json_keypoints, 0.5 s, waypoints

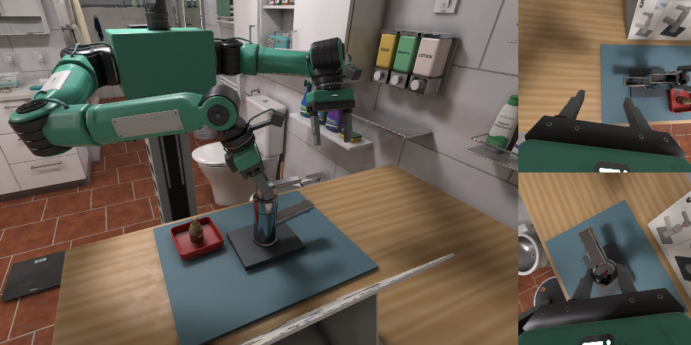R 699 48 178, 16 40 -90, 93 -37 0, 43. L 668 263 241, 39 -10 -92, -25 -97 0, 74. Base. Camera 1172 -239 531, -76 43 -49, 49 87 1
{"right": {"points": [679.7, -0.5, 286.0, 669.7, 59.2, 177.7, 728.2, 36.2, 177.8]}, "left": {"points": [621.0, 274.8, 350.7, 655.8, 217.0, 240.8, 679.7, 308.0, 240.9]}, "base": [0.0, 0.0, 0.000]}

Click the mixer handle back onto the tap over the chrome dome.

{"right": {"points": [679.5, -0.9, 290.1, 661.0, 62.0, 181.7, 736.2, 32.3, 181.8]}, "left": {"points": [619.9, 274.6, 351.3, 654.8, 217.0, 241.4, 678.7, 308.0, 241.6]}}
